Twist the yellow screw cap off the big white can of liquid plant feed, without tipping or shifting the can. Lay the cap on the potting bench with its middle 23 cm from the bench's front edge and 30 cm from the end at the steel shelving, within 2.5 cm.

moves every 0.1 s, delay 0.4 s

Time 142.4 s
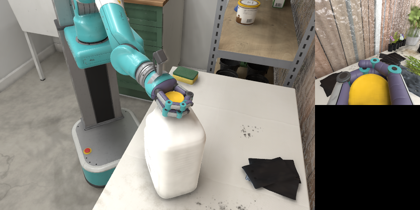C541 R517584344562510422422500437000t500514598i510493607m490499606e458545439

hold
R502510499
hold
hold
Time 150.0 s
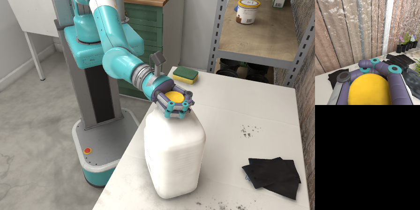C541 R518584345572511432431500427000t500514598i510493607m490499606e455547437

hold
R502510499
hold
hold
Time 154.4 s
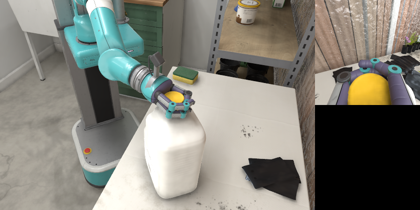C541 R518584346578511438437500422000t500514598i510493607m490499606e454548436

R502510500499494497500
R502511500499494497500
hold
hold
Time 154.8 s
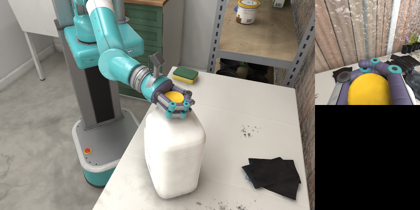C541 R518584346577511438437500422000t500514598i510493607m490499606e454548436

hold
hold
hold
hold
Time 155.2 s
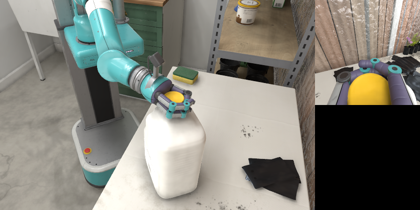C541 R519584346579511440439500420000t500514598i510493607m490499606e454549435

hold
hold
hold
hold
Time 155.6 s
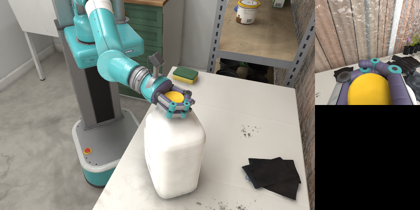C541 R519584346579511440440500420000t500514598i510493607m490499606e454549435

hold
hold
R502510499500495497500
R502510500500494497500
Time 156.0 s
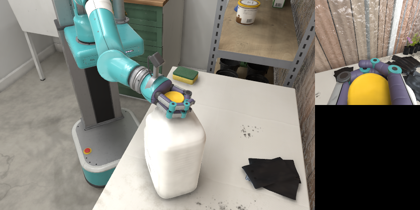C541 R519584346579511440440500420000t500514598i510493607m490499606e454549435

R502510500500494497500
hold
hold
hold
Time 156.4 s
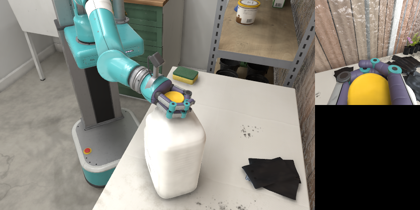C541 R519584346580511440440500420000t500514598i510493607m490499606e454549435

hold
hold
hold
hold
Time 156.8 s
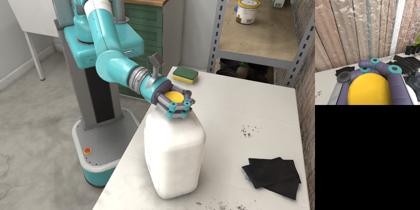C541 R519584347581511442442500419000t500514598i510493607m490499606e453550435

hold
hold
hold
hold
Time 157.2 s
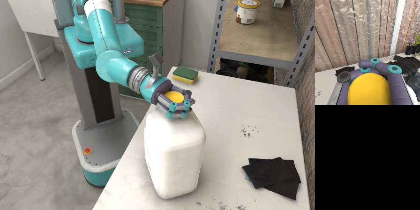C541 R519584347581511442442500419000t500514598i510493607m490499606e453550435

hold
R502510499499495497500
R502510500499493497500
hold
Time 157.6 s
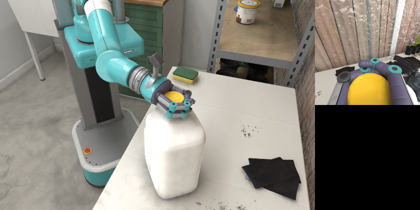C541 R519584347581511442442500419000t500514598i510493607m490499606e453550435

hold
hold
hold
hold
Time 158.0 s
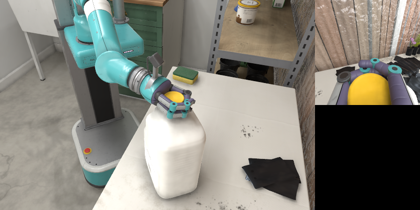C541 R519584347582511444443500418000t500514598i510493607m490499606e453551434

hold
hold
hold
hold
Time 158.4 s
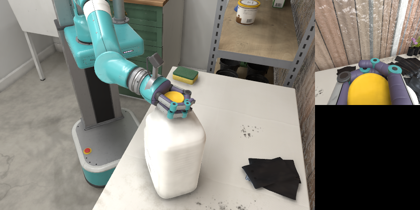C541 R519584347582510444444500417000t500514598i510493607m490499606e453551434

hold
hold
hold
hold
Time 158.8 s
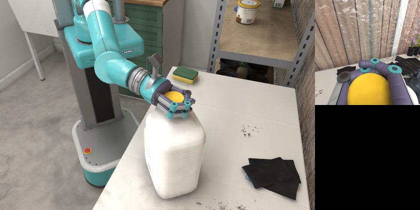C541 R519584347583510445444500417000t500514598i510493607m490499606e453551434

R502510499500495497500
R502510500500494497500
hold
hold
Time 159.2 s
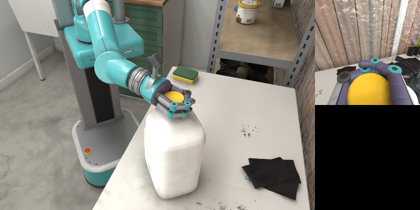C541 R519584347583510445444500417000t500514598i510493607m490499606e453551434

R502510499500496497500
hold
hold
hold
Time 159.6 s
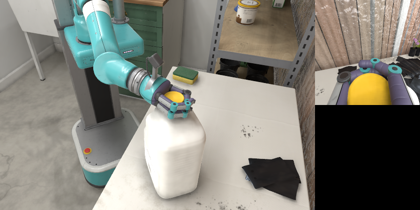C541 R519584347584510446446500416000t500514598i510493607m490499606e453552434

hold
hold
hold
hold
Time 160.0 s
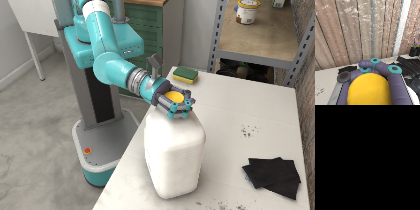C541 R519585347584510447446500416000t500514598i510493607m490499606e453552434

hold
hold
R502510500500495497500
R502510500501494497500
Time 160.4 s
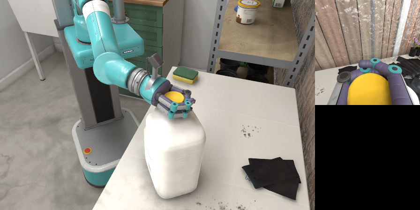C541 R519585347584510447446500416000t500514598i510493607m490499606e453552434

R502510500501494497500
hold
hold
hold
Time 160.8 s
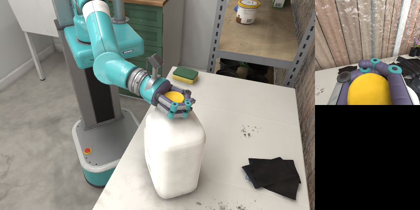C541 R519585347584511447447500415000t500514598i510493607m490499606e453552434

hold
hold
hold
hold
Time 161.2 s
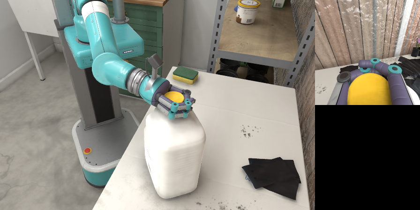C541 R519585347585511449449500414000t500514598i510493607m490499606e452553433

hold
hold
hold
hold
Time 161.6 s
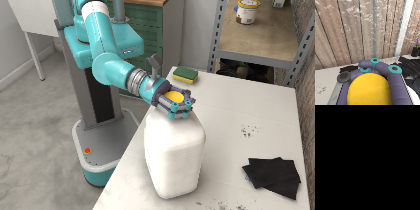C541 R519585347585511449449500414000t500514598i510493607m490499606e452553433

hold
R502510500500495497500
R502510500500494497500
R502510500500494497500
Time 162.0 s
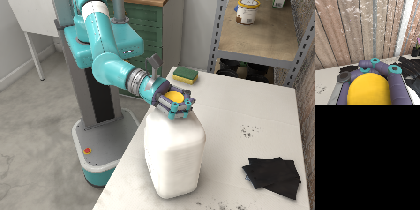C541 R519585347585511449449500414000t500514598i510493607m490499606e452553433

hold
hold
hold
hold
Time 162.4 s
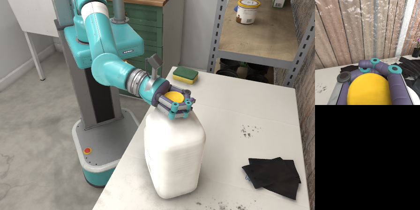C541 R519585348586511451451500413000t500514598i510493606m490499606e452554433

hold
hold
hold
hold
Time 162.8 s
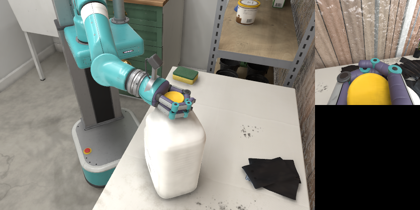C541 R520585348587511452451500413000t500514598i510493606m490499606e452554433

hold
hold
hold
hold
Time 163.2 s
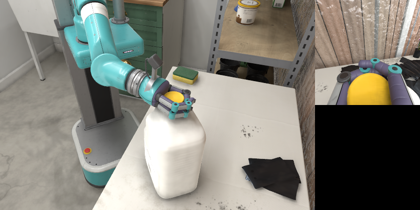C541 R520585348587511452451500413000t500514598i510493606m490499606e452554433

R502510500500495497500
R502510500501494497500
R502510500501494497500
hold
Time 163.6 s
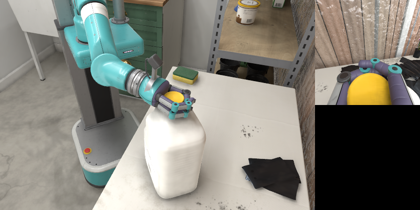C541 R520585348587511452451500413000t500514598i510493606m490499606e452554433

hold
hold
hold
hold
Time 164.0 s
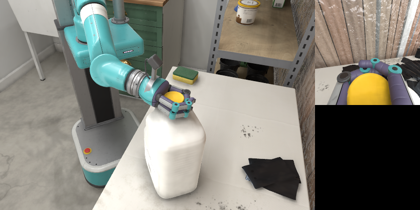C541 R520585348588511454453500411000t500514598i510493606m490499606e452555432

hold
hold
hold
hold
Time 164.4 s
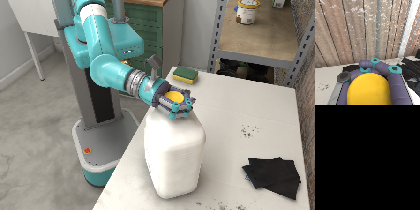C541 R520585348588511454454500411000t500514598i510493606m490499606e452555432

hold
hold
hold
R502510500501495497500
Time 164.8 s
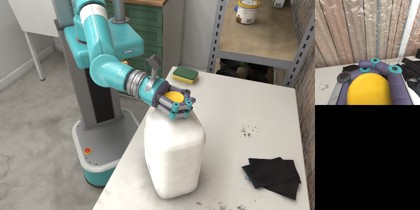C541 R520585348588511454454500411000t500514598i510493606m490499606e452555432

R502510500501494497500
hold
hold
R502510500500496497500
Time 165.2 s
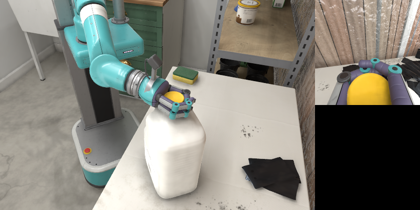C541 R520585348588511454454500411000t500514598i510493606m490499606e451556432

hold
hold
R502510499501496497500
hold
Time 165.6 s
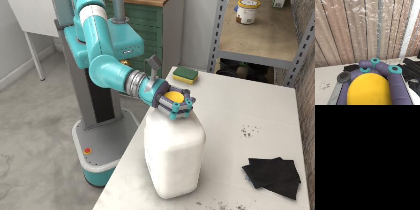C541 R520585348589511456456500410000t500514598i510493606m490499606e451556432

hold
hold
hold
hold
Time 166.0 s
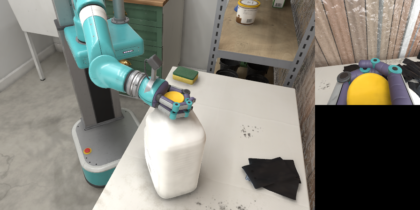C541 R520585348589511456456500410000t500514598i510493606m490499606e451557432

hold
R502510500501495497500
R502510500501493497500
hold
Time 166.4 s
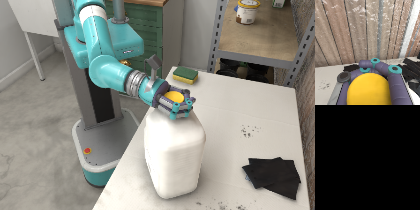C541 R520585348589511456456500410000t500514598i510493606m490499606e451557432

hold
hold
hold
hold
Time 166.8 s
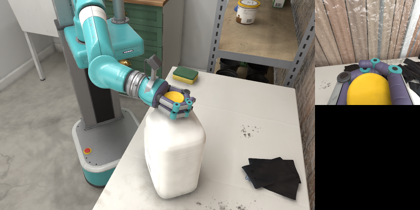C541 R520585348590511459458500409000t500514598i510493606m490499606e451558431

R502510497
hold
R502511496
hold
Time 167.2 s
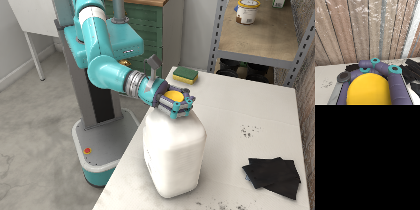C541 R520585349591511459459500409000t500514597i510493606m490499606e451558431

hold
hold
hold
hold
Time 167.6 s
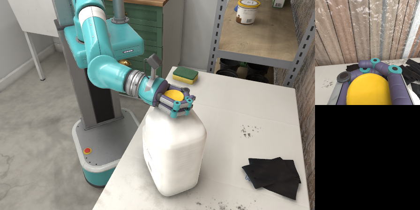C541 R520584350591510460460500408000t500514597i510493606m490499606e451558431

hold
R499507492500501498500t500509490i500490490m500490491
R498503491500503499500t500502497i500497497m500496497
R498501492499503499500t500498500i500501500m500501500
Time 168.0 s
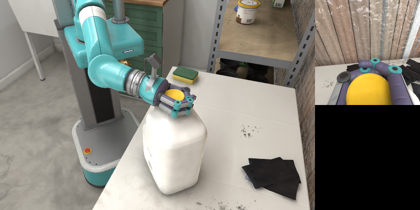C541 R520584350591511460460500408000t500514597i510493606m490499606e451558431

R498499494499502499500t500497501i500503500m500502501
R498499495t500496501i500504500m500503501
Rt500496502i500505500m500504501
R498501496499500499500t500473518i500521510m500523512
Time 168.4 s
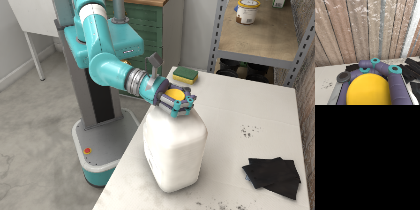C541 R520584349590512457457500410000t500514597i510494607m490499606e451556432

Rt500456523i500532513m500536514
Rt500434520i500541514m500546513
Rt500433503i500539508m500540506
Rt500438483i500540503m500528503
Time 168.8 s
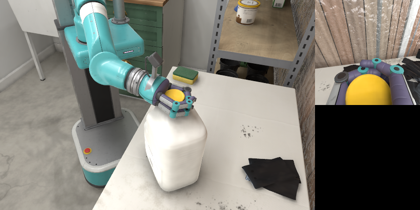C541 R520583348589511455455500411000t500511597i510496607m490500607e451555432

Rt500458480
Rt500479487i500516499m500510499
Rt500497499m500505499
Rt500508507
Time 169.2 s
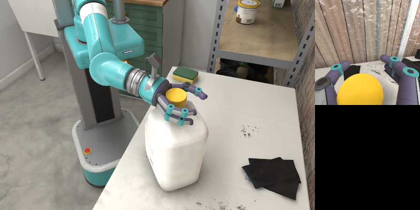C541 R520584347588511454454500411090t500440619i510540624m490549624e451555432

Rt500513511
Rt500515512m500501500
R499500499t500516512
R499500501t500515510
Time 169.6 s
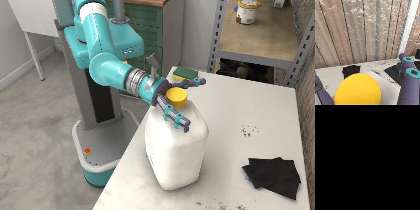C541 R520584347588511454454500411106t500410603i510562623m490561623e451555432

R499500503t500514508
R498500504t500512506
R498500504t500510505
R498500504
